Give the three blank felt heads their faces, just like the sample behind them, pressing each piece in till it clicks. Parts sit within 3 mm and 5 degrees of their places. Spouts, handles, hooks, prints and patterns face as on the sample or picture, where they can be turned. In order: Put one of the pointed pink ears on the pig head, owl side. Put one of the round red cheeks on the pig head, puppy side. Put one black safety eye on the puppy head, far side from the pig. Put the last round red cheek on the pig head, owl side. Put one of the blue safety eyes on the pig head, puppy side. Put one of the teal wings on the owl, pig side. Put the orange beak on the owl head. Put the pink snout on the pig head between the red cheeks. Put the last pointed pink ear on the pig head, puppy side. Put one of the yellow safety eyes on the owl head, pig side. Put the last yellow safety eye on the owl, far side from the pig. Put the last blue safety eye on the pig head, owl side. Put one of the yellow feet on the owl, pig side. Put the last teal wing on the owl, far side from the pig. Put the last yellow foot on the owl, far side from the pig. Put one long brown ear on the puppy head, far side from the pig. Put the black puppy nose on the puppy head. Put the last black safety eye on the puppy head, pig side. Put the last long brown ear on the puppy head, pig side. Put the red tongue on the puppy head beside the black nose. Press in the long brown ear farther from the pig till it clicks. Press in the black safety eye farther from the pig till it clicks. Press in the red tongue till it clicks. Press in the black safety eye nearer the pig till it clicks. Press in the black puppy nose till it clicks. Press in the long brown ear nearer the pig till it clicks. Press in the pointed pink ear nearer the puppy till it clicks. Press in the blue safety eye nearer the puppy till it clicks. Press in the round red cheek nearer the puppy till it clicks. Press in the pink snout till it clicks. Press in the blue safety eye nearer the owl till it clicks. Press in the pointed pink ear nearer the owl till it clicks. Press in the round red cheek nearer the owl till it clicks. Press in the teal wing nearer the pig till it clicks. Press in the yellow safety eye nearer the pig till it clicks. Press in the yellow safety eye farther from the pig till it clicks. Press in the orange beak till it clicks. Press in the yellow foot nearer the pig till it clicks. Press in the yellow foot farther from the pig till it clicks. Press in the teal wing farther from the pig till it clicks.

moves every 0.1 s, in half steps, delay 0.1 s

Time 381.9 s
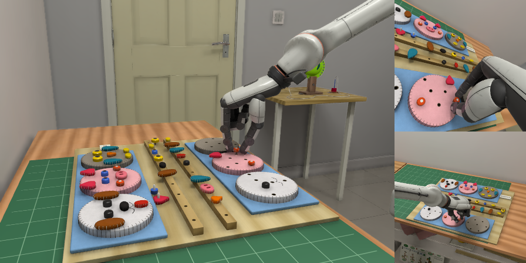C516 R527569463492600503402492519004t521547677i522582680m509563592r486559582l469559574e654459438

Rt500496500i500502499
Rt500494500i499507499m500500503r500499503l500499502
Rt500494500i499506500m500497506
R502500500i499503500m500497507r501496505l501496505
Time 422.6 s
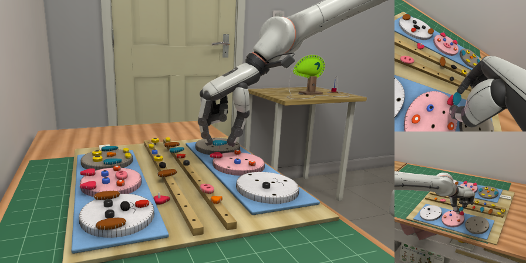C516 R518562460496600500401496486018t521540677i521596678m509563592r486560581l469558574e644461442

R526500569500472500500
R522504555500476500500
R517510540500484498500
R510512525502492498500
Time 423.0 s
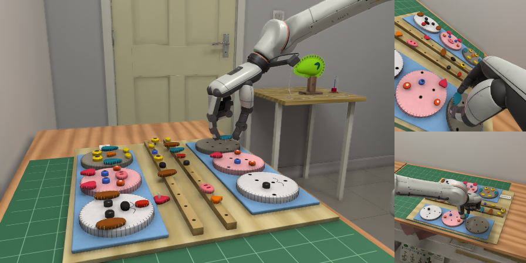C516 R522563471495600499405495471018t521540677i521596678m509563592r486560581l469558574e642462446

R506510513
hold
R502500500
hold
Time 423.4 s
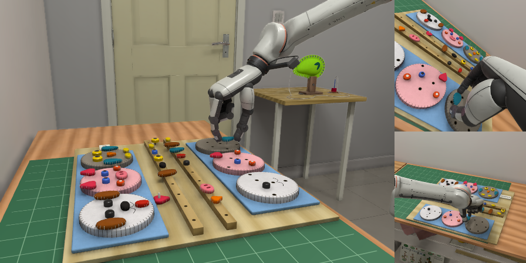C516 R523565474496600499405496469018t521540677i521595678m509563592r486560581l469558574e640463447

hold
hold
R502506500
R502514500500502500500
R502516500
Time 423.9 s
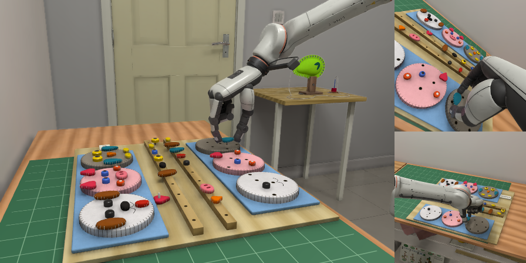C516 R523566474496600500405496469018t521540677i521595678m509563592r486560581l469558574e640463447

R502510500
R502508500
R500506500
hold
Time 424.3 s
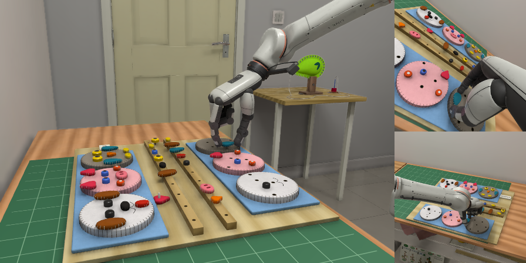C516 R523569474496600500405497469018t521540677i521595678m509563592r486560581l469558574e639463448

R502500500
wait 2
Rt501504499i501495499
Rt500501500i500498500
Rt500499500i500501500
Rt500499500i500502500
Rt500498500i500502500
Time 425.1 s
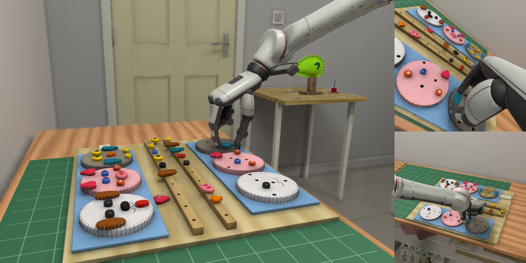C516 R523569474496600500405497469021t521539677i521597678m509563592r486560581l469558574e639463448

Rt500498500i500502500
Rt500494500i500505500m500499502r500499502l500499502
Ri500504500m500499507l500500504
Ri500502500m499500509r500498509l500500505
Rm499500509l500500505
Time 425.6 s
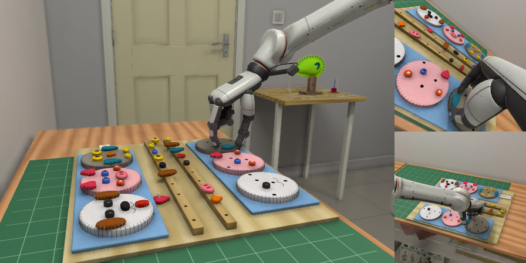C516 R523569474496600500405497469028t521533677i521602678m509562596r486559583l469558577e639463448

Rm500500503r500500505l500499503
Rm500500503r500500503l500500502
Rm500500503r500500503l501500502
Rl501500502
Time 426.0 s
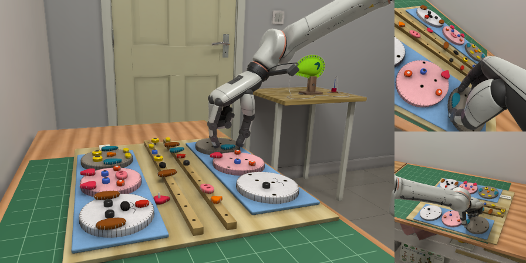C516 R523569474496600500405497469028t521533677i521602678m509562603r486558591l469558581e639463448

Rm500500503r500499502
R500496500t500503500i500496500l501498502
R502484498t500504499i500495499m500500501
R500470490t501513498i501487498m500500497r500500497l501499499
R495466458500498502500t500502499i500497499m499500500r500501500l500499501
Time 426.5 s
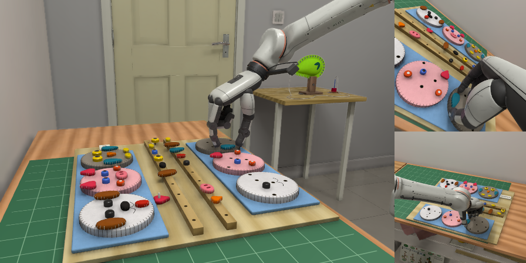C516 R523567474497600499405497470023t521536676i522598678m509562605r486557594l470556584e640462447

R489472427500494502500t501508498i501492498m500500498r500501498l500500499
R486484407500492500500t500494501i499505501m500500502r500500502l500500502
R486494399500492500500i499504501
R486500399498492502500
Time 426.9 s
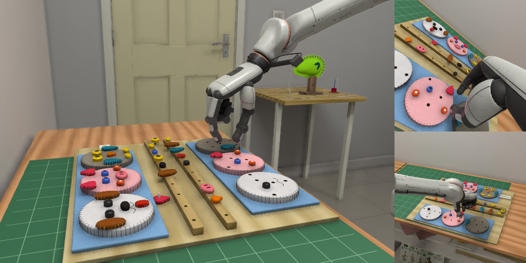C516 R521562460496600500406496466014t522542675i522592676m509562603r486558592l469556584e642462443

R486498397498492502500
R484498397498492502500
R485498399498492502500
R487498401496492503500
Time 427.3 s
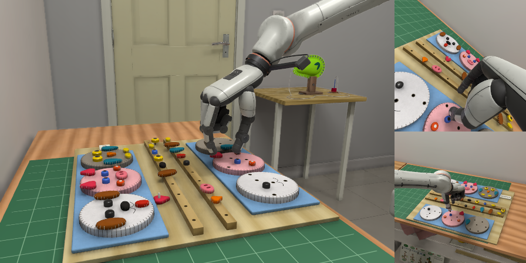C516 R517562435495600500409496460022t521536676i522597678m509562605r486557594l469556585e642461439

R486498399496492503500
R486498399498492502500
R488500405498492502500
R488502417498494502500
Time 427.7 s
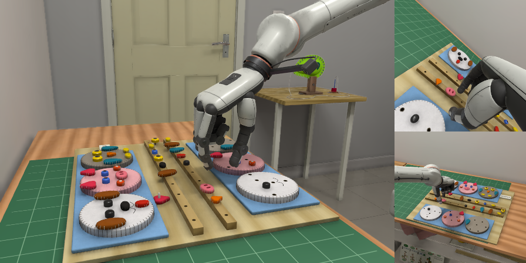C516 R514562415495600499411495455023t521536676i522597678m509562605r486557594l469556585e640462436

R491504437498494502500
R495508458
R499508480
R501506494
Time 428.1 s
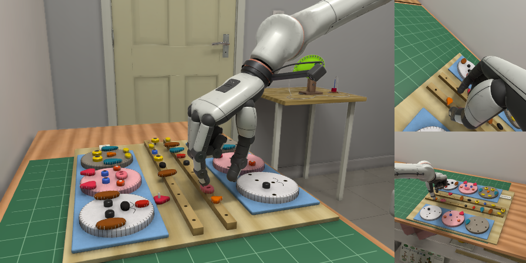C516 R511564401494600499413494451023t521536676i522597678m509562605r486557594l469556585e636463433

R500500498498500500500
hold
hold
R502510502
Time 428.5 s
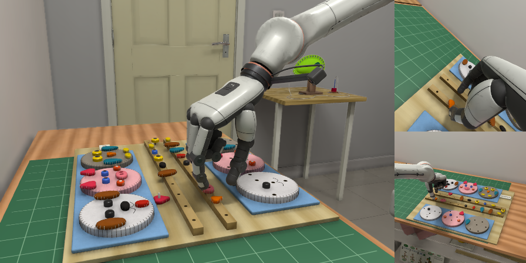C516 R511564399494600498413494451023t521536676i522597678m509562605r486557594l469556585e636463432

R503520504
R502526502
R502526500
R502524500
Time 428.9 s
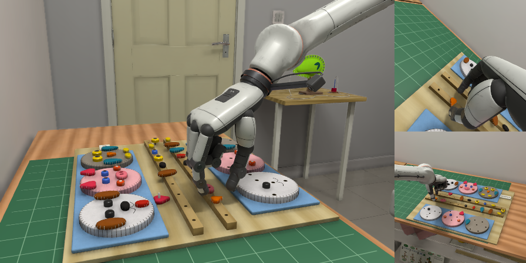C516 R511569399494600498413494451023t521536676i522597678m509562605r486557594l469556585e634464432

R502518502
hold
R500500502
hold
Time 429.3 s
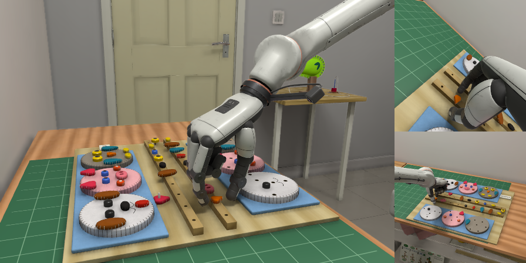C516 R511573400494600498413494451023t521536676i522597678m509562605r486557594l469556585e633464432

hold
Rt500503500i500498500
Rt500505500i500496500
hold
Rt500504500i500496500
R502498500t500503500i500496500
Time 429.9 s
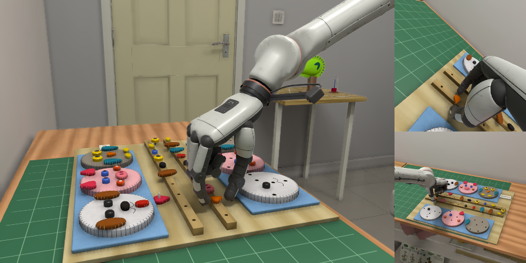C516 R511573400494600498413494451017t522540676i522594678m509561605r486557594l469556585e633464432

Rt500503500i500496500
Rt500503500i500496500
Rt500503500i500496500
Rt499503500i500495500
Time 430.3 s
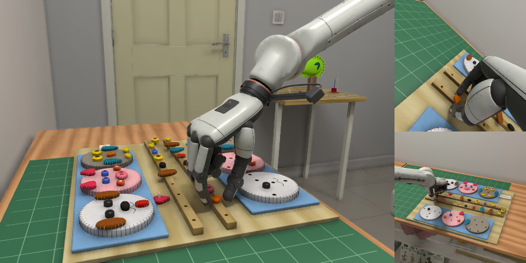C516 R511573399494600498413494451011t522544676i522590678m509562605r486557594l469556585e633464432

Rt499503500i500495500
Rt500499500i500499500
Rt501503499i501497499m500500499r500500498l501500498
Rt501506498i501495498m500499495r500500496l501500496
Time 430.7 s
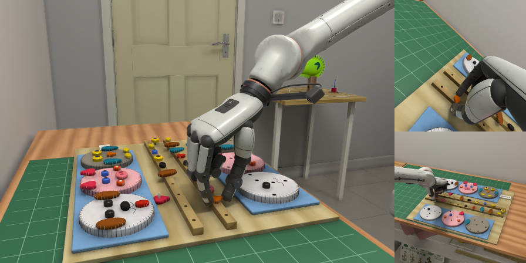C516 R511572399494600498413494451009t521544677i522587678m509562605r486557594l469556585e633464432

R502492502r500500496
R502482502t500506499i500495499m500500495r500500496l501501496
R500470502m500500495r500500496l501501496
R501464506r500500496
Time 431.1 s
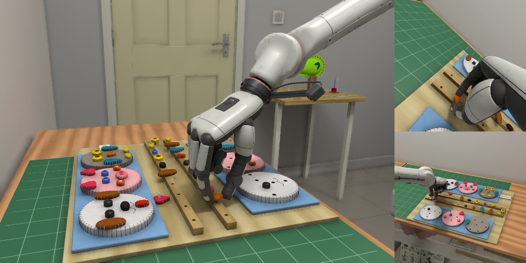C516 R511570400494600498413493451006t521546676i522586678m509561600r486557589l470556580e634464432

R505460530t501506499i501494498m500500496r500501496l500501497
R506462558500504500500m500500496r500501496l500501497
R509476586500506500500
R511492600500508498500m500501497r499501498l500501498
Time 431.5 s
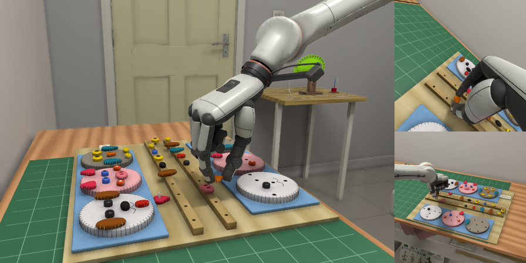C516 R512563406493600498412493452006t521546676i523585678m509561595r486558585l470558576e638463434

R511500608500508498500
R508500606500508500500i500495499m500502498r499502499
R511500608500508500500
R511498608502508500500
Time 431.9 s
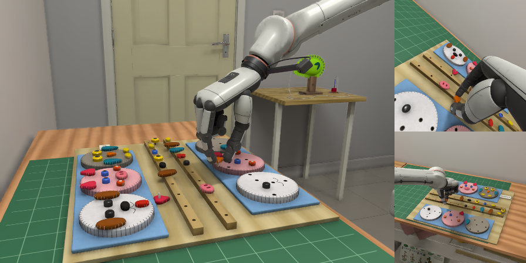C516 R514562428493600497410493458006t522547676i523585678m509563592r486559582l469559575e640462438

R510500606502508500500
R510500606502508498500
R510500606502508498500
R510498606502508500500
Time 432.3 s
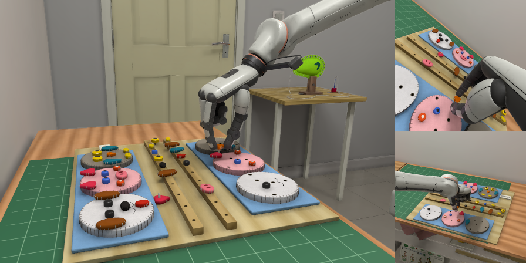C516 R516562455493600498407493464006t522547676i522585678m509564591r486559582l469559575e640462444

R511500608502508500500
R510500602502508500500
R509502590502506500500
R508506570502506500500
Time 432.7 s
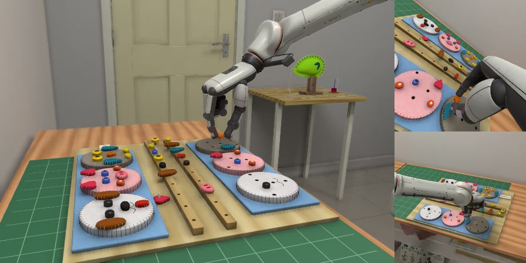C516 R518562478493600498405493469006t522547676i522585678m509564591r486559582l469559575e637464450

R505510542
R502512522
R501506508
hold
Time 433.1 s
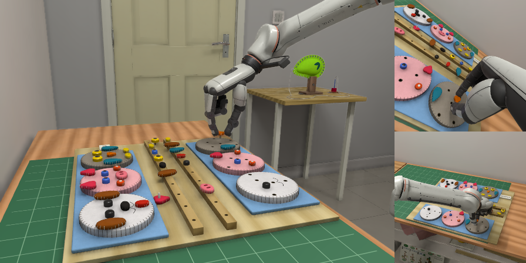C516 R519564486493600498404493471006t522547676i522585678m509564591r486559582l469559575e635465453

hold
hold
hold
hold
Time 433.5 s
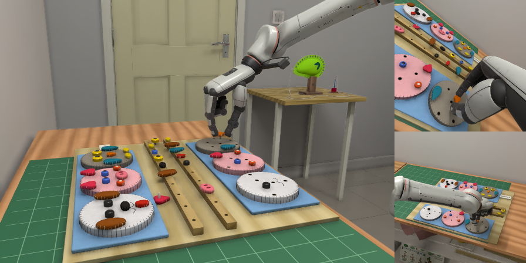C516 R519565487493600499404493471008t522546677i522586678m509564591r486559582l469559575e635465453

hold
R502500498
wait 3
R502506498500498500500
R500512498500496500500
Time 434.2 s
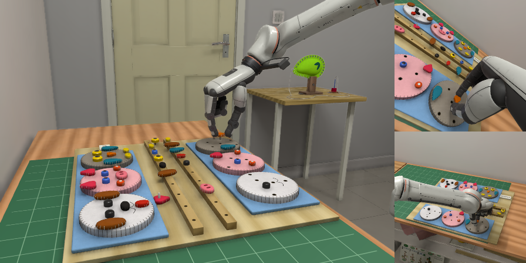C516 R519565486493600499405493471008t522546677i522586678m509564591r486559582l469559575e635465453

R500514498500496500500
R502510500
R502506500
R502506500
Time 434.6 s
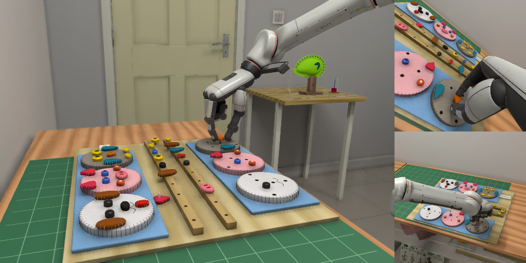C516 R519568486494600499405493469008t522546677i522586678m509564591r486559582l469559575e634466454

hold
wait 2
Rt501503499i501497499
Rt500499500i500499500
Ri500501500
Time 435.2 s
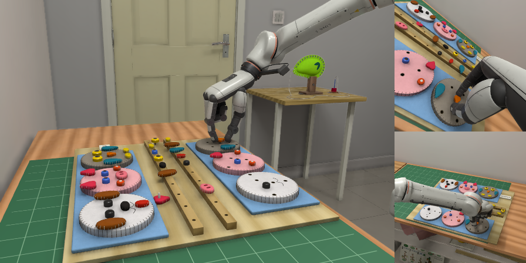C516 R519569486493600499405493469009t522545677i522587678m509564591r486559582l469559575e634466454

Rt500498500i500502500
Rt500498500i500502500
Rt500497500i499503500
Rt500491500i499508500m500500503r500499503l500498503
